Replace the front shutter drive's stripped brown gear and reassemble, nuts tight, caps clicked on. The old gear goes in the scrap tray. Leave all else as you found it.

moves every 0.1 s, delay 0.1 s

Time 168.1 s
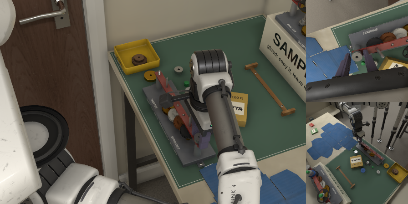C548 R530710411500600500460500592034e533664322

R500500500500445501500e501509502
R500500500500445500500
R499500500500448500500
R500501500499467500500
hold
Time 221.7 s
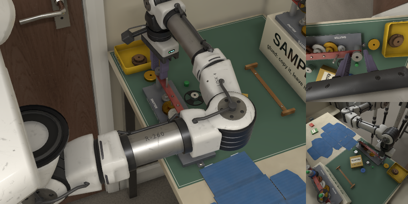C548 R507710469500600500441500581034e538662384

R500500500500444500500e500502500
R500500500500445500500
R500500500499449500500
R500500500499467500500
hold
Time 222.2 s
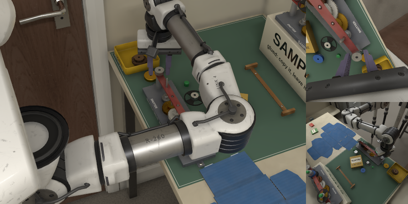C548 R507710469500600500400500492034e538664385

R500500500
R500500500500500501481
hold
hold
hold
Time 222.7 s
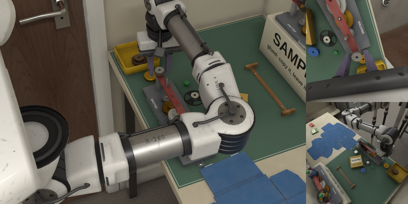C548 R507710468500600500402500481034e538665385

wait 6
R499500500
hold
R498500500
hold
hold
R499500500500523499500e500496500
R499500500501547499500e500493499
R499500500501555499500
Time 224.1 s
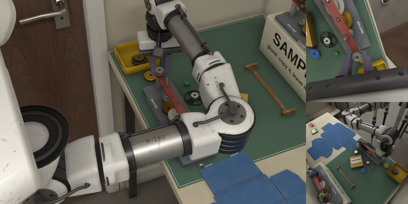C548 R507710468500600500400500494024e538664385

R499500500501556500500e500496499
R499500500501556500500
R499500500500556500500e500495499
R499500500500556500500
R499500499500556500500e500493498
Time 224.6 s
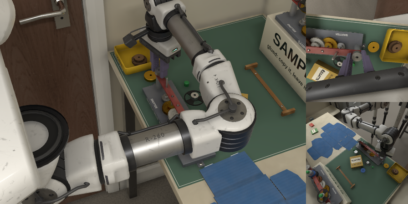C548 R507710469500600500436500577024e538662384

R499500499501556500500
R499500499500556500500e500493498
R499500499500555500500
R499500499500555500500e499494501
R499500499500556500500
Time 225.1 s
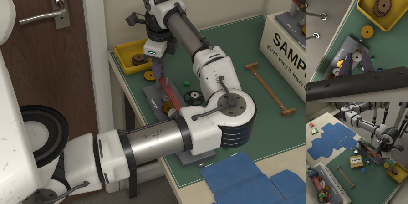C548 R507710469500600500544500590024e538659384

R499500499500556500500e499493500
R499500498500556500500
R499499498501556500500e499490498
R499499498500555500500
R499499498500555500500
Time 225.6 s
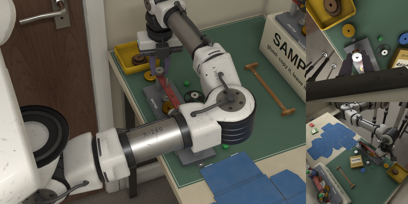C548 R507710469500600500599500516024e538655383

R498499498500556500500e499492499
R498499498500556500500e498488499
R498499498500555500500
R498499498500555500500e498489499
R498499498500556500500
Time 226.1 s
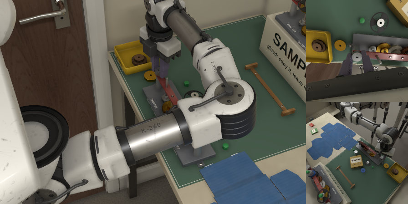C548 R507710469500600501555500417024e537651383

R498499499500556500500e497488500
R498499499500555500500
R498499499501555500500e497487499
R498499499501556500500
R498499499501552500510e496487500
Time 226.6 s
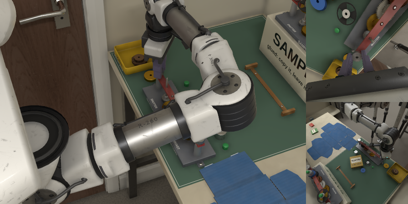C548 R507710469501600500456500410024e536645383

R498499499501532500500
R498499499501511500500
hold
R500499500500500500500
hold
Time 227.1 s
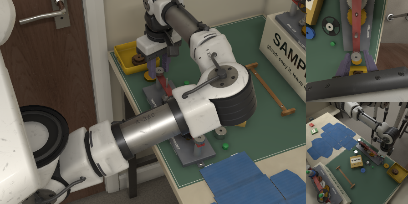C548 R507710468500600500418500442034e535641383

R500501500500496500500
R500500500500477500500
R500500500500456500500e503510500
R500500501499446500500
R500500500499444500500e503511501
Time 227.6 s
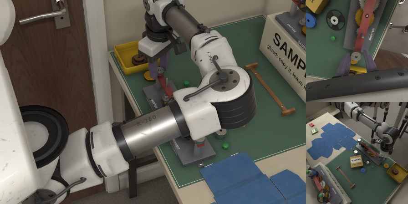C548 R507710468500600500442501419034e536644383

R500500500499444501500
R500500500499445500500e502510501
R500500500500445500500
R500500500500444500500e502509500
R500500500499444500500
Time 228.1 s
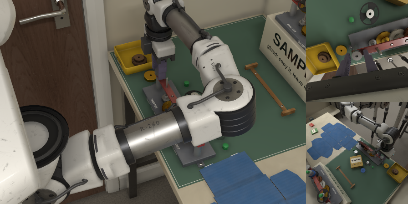C548 R507710468500600500541500409034e537650383

R500500500499445500500e501507501
R500500500499445500500
R500500500499444500500e501508501
R500500500499444501500
R500500500499445501500e501508501
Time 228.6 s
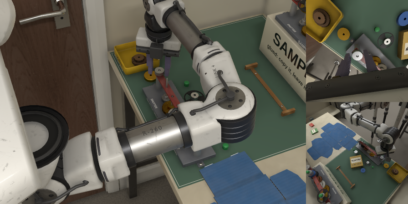C548 R507710468500600500600500490034e538655383

R500500500500445500500
R500500500500444500500e500505502
R500500500499444500500
R500500500499444500500e500503501
R500501500500445500500
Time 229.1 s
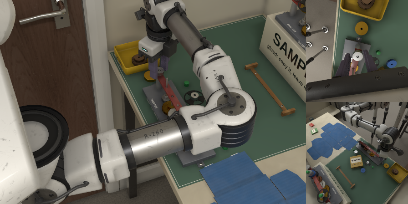C548 R507710468500600500558500581034e538659384

R500500500500445500500e500504501
R500500500499444500500
R500500500499444500500e500506502
R500500500500445501500
R500500500500445501500e500502500
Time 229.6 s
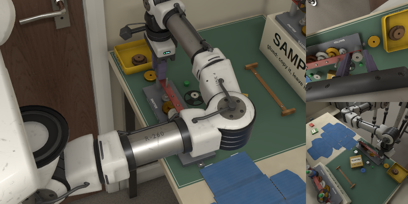C548 R507710468500600500459500591034e538662384

R500500500500444500500
R500500500500444500500
R500500500499444500500e500503501
R500500500499448500500
R500500500500468500500
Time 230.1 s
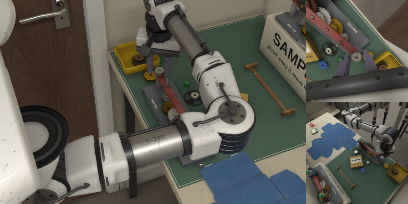C548 R507710468500600500402500520034e538664384

R500500500500489500500
R500500500
R500500500500500500481
hold
hold
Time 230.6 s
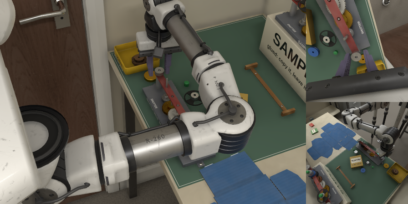C548 R507710468500600500402500481034e538665385

hold
hold
hold
R498500500500523500500e500497500
R498500500500546500500
R498500500501555500500e500496499
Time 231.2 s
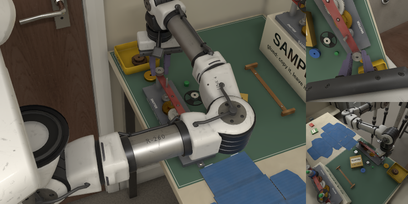C548 R507710468500600500401500485024e538664384

R499500500501556500500
R499500500500556500500e500495499
R499500500500556500500
R499500500501556500500e500493498
R499500500501555500500
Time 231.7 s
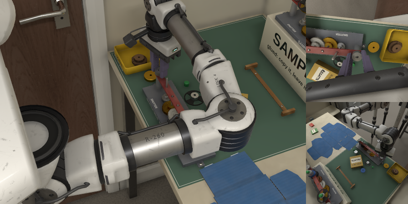C548 R507710469500600500444500583024e538662384

R499500499500555500500e500495499
R499500499500556500500
R499500499500556500500e499494501
R499500499500555500500
R499500499501555500500e499493500
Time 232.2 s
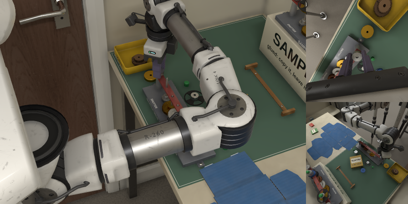C548 R507710469500600500534500594024e538659384

R499500499501555500500
R499500498501555500500e499491499
R499500498500556500500
R499500499500556500500e499493500
R498500499500556500500e499491499
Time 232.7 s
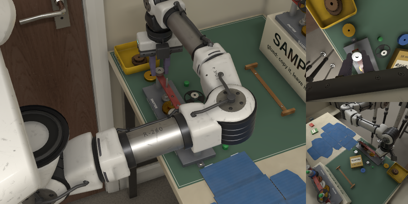C548 R507710469501600501598499519024e538656383

R499499500501557500500
R499499500501556500500e499491498
R499500500501556500500
R500500500501553500500e498491500
R500500500500533500500
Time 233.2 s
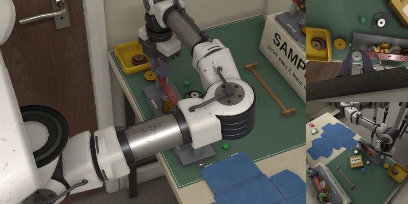C548 R507710468500600500558500419024e537651383

R500500500500513500500
hold
hold
R501500500500501500500
hold
hold
R502500500
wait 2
